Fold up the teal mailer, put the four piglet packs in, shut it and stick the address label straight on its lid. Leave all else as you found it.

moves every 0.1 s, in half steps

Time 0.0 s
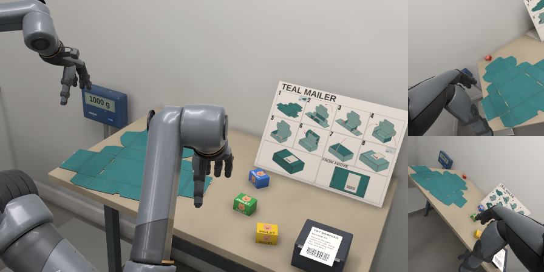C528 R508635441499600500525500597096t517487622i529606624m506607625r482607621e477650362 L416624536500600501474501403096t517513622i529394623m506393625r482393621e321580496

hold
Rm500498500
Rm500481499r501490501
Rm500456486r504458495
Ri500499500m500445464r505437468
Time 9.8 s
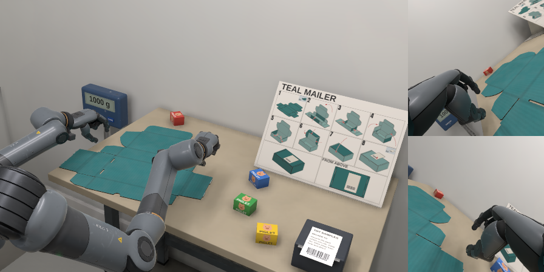C528 R509681551519585549532448579021t517520623i526572625m506544575r487541566e470666421 L418685589532585542448553433021t517479624i526428625m506456575r487460567e337676484

R496530565
R496526561
R498516537
R500504511
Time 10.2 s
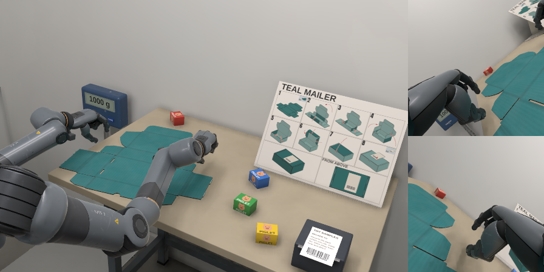C528 R508685562519585549531448579021t517520623i526572625m506544575r487541566e465661433 L418685589532585542448553433021t517479624i526428625m506456575r487460567e337676484

hold
hold
R500504500 L498504501
R498528507500502500500 L497530503
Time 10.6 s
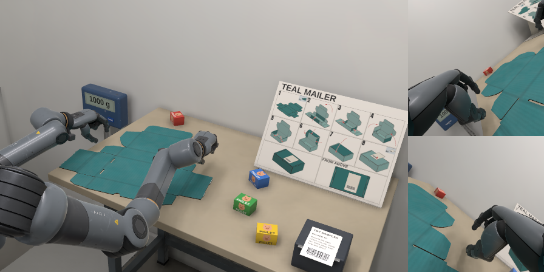C528 R508686561519585549532447579021t517520623i526572625m506544575r487541566e465661433 L418686589532585542448553433021t517479624i526428625m506456575r487460567e337676484

R499550509500504500500 L495550504500504500500
R498540505 L497540503
R498516501 L499516503
R499504498 L499506498
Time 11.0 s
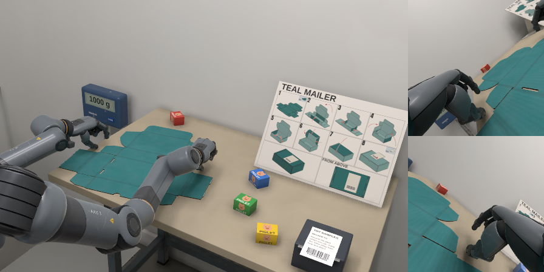C528 R508692563520585549533447578021t517520623i526572625m506544575r487541566e461662436 L418692590533585541446553434019t517478624i526428625m506456575r487460567e336677483

Lt500502500
R501506502 Lt500503500
Lt500504500
R500504500 Lt500504500
R500504500 Lt500505500
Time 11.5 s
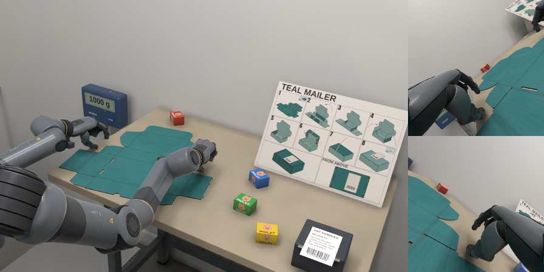C528 R508693562520585549533447578020t517521623i526572625m506544575r487541566e461662436 L418693590533585541446553434019t517477623i526428625m506456575r487460567e336677483

R500504500 Lt500505501
R497504499 L501504497t500505501
R485504488t499499501 L506504481t500505501
R474504475 L509504465t500506501
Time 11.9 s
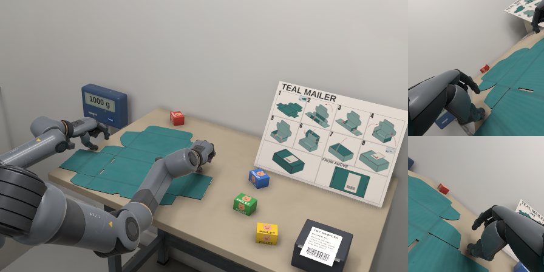C528 R506694561520585549533447578018t517523623i526572625m506544575r487541566e460664435 L418693588533585542446553434019t517478623i526428625m506456575r487460567e336678482

R477504466t500496501 L505504466
R486504460 L499506473
R485504446t500494501 L498506471t500506501
R481506428 L497506463
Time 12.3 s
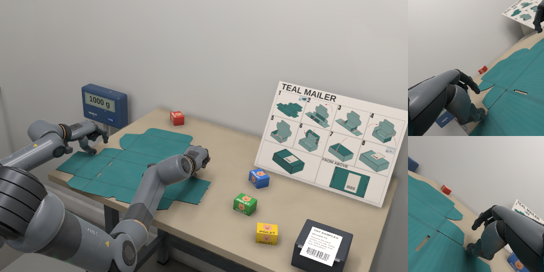C528 R502694552520585549533447578018t517524624i526572625m506544575r487541566e460671424 L418693582533585542446553434020t516478623i526428625m506456575r487460567e335680477

R479506418t500493500 L495506457
R479506418 L495506457t501507500
R478506421t499492500 L498506458t501507500
R476508421 L498506458
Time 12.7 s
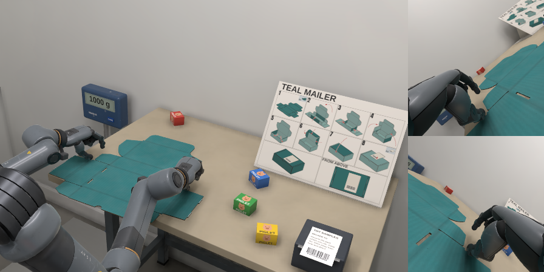C528 R497693533521585549533447578020t516522623i526572625m506544575r487541566e458678406 L417693572533585542446553435021t516479623i526428625m506456575r487460567e333683470

R476508421 L497506456t501507501
R477506425t500492501 L497506456
R483506442 L500506466t502506501
R490506465t501492501 L501506480497500499500
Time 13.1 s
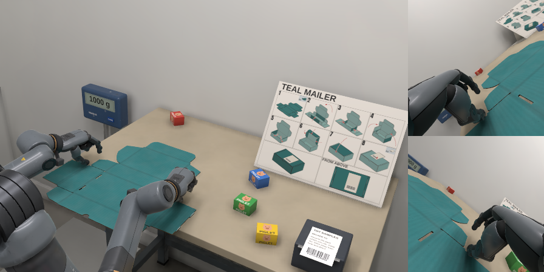C528 R493693519521585549534447578020t516521623i526572625m506544575r487541566e455681391 L416692564533585542446553435022t516480624i526428625m506456575r487460567e332685463

R495508485 L502506493
R499508496
Rt502492501 Lt503505501
hold
R500504500 L504502499t503509500i500497500
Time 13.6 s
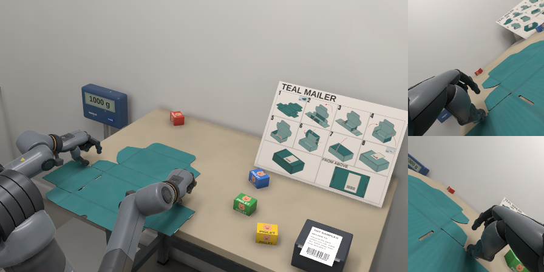C528 R493693517521585549533447578020t516521623i526572625m506544575r487541566e455681389 L416692564533585541446553434022t516480624i526428625m506456575r487460567e331685462

R498484501500498500500 L506482500500502500500t504516500i501491500e489498517
R492464496t502492501 L514464497499508503500t504517499i501491500e475490543
R465464474502492499500 L537466485496526512500t503511499e466476576
R435480449502486499500t500504500 L558482471494548524500t498499500e468460601
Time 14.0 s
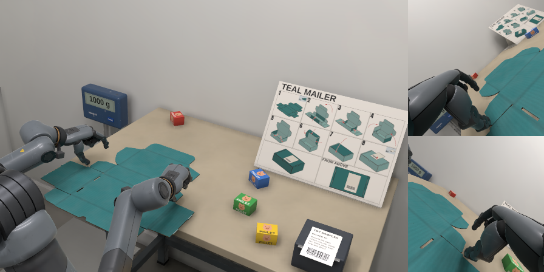C528 R490688515519584550531446579028t518513624i526572625m506544575r487541566e457680386 L421687562533587537438550439042t520496623i527419625m506456575r487460567e327683471

R421492435502484499500t499506499 L566492464493558528500t497494500e482448609
R421494433502482499500t499506499 L569496462491560529500t498493500
R421496433502482499500 L572498463489560529500t499496500
R419496434503482501500t500502500 L572496463491560527500
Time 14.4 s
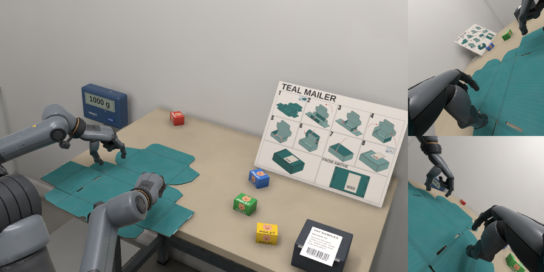C528 R471686499513583554520445581022t517520623i526572625m506544575r487541566e452678368 L438686553524596517407528475037t517490623i527418625m506456575r487460567e328670494

R421496433503482501500 L570496464491560527500
R421496433503482501500 L572496463491560527500
R419496434503482501500 L575496460491560527500
R419498436502480499500 L573500461492558526500
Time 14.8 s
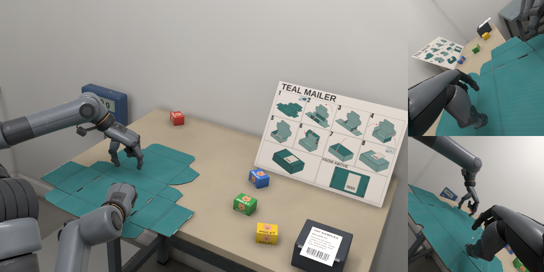C528 R455685487507582557511443581021t517521624i526572625m506544575r487541566e446672351 L451686545510599504401509512036t517490623i527418625m506456575r487460567e345655507

R418514451504478501500 L557516469494544519500
R415532471504474501500 L537536480496526512500
R420550503506474500500 L516544492498510505500
R433562526507474502500 L504542499
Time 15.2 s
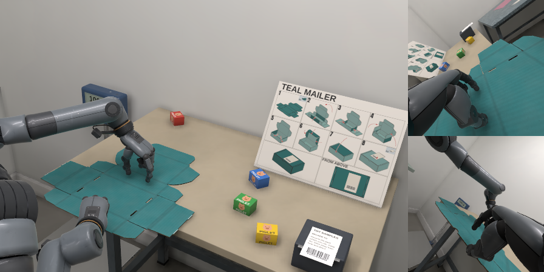C528 R438690481498580560496440580021t517521624i526572625m506544575r487541566e443668344 L460692540500600500406500535036t517490623i527418625m506456575r487460567e362646506

R456554543505478502500 L498540501
R482536549503484501500 L501532502
R506516551 L499534503501500502500
R524498549
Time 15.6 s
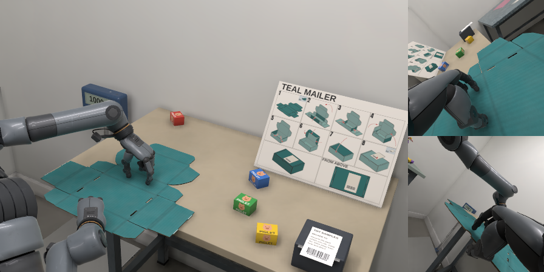C528 R431698490490578562487437577021t517521624i526572625m506544574r487541566e450673355 L460695539501600500406501535037t517491623i527420624m506456575r487460567e363646505

R520478533498502501500 Lt500498501i500497501
R510462516497504499500 Lt500497501
R506446511496508499500
R508434516494512500500t499501500 Lt500497500i500496501
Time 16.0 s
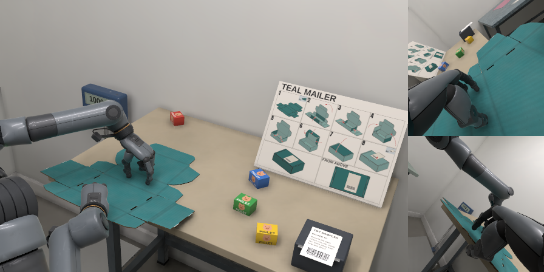C528 R434688494493579560490439579022t517520624i526572625m506544574r487541566e453674359 L460695539501600500406501535036t517491624i527420625m506456575r487460567e363646505

R513428523491516499500 Lt500497500i500496501
R516422528491518499500e510520552 Li500495501
R521422535491518499500e519520570 Lt500496500
R526426542491518499500t499502500e518518585 Li501495500
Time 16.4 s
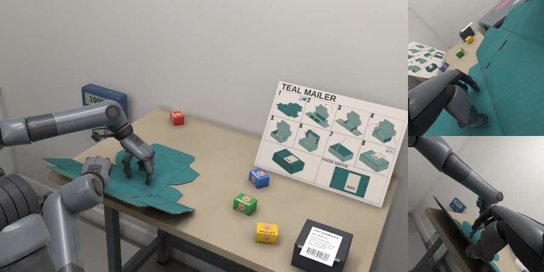C528 R437671500501583556500444583022t517519624i526572625m506544574r487541566e455678369 L460695540501600500406501535036t517490624i527420625m506456575r487460567e363647505

R530430549492518501500 Li501494500
R532434552492518501500t500503499
R532446554492516501500
R535454555492516501500
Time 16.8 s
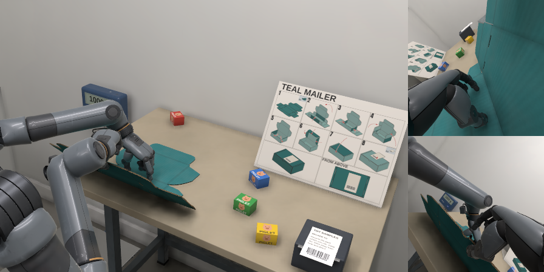C528 R442659508506586551510449585022t516520623i526572625m506544574r487541566e459680391 L460695540501600500406501535036t517490624i527419625m506456575r487460567e363646505

R537460555492514501500
R530468547494512500500t500503500
R503504503500500500500 Li501494500
R476542456506486500500t500504500
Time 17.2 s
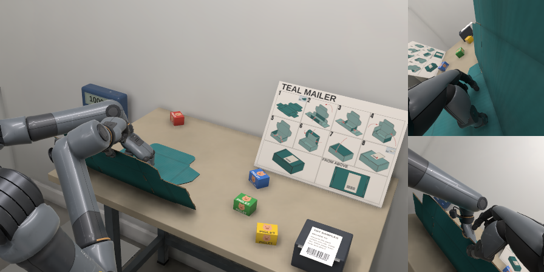C528 R445655513508587548514451586021t517521623i526572625m506544574r487541566e460678402 L460695540501600500406501535036t517489623i527418625m506456575r487460567e363646505

R464566436508480499500
R466574440508480499500
R471584449509478501500t500501500 Li501494501
R476584456509480501500 L498530501
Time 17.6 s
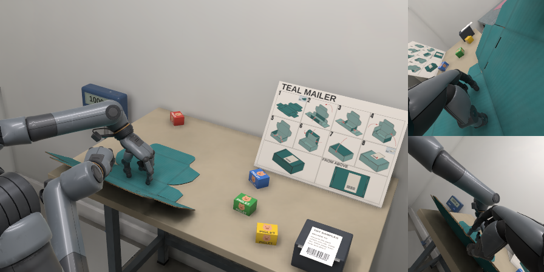C528 R438668501502584554503446584019t517523623i526572625m506544574r487541566e455679376 L460695540501600500406501535036t517489623i527418625m506456575r487460567e363646505

R486556473505486502500t500499500 L500506500
R497526492503494501500t500498500 L496480499
R501510502 L476454498t500500501
R495508498500498500500 L447440494t500502500i500503500
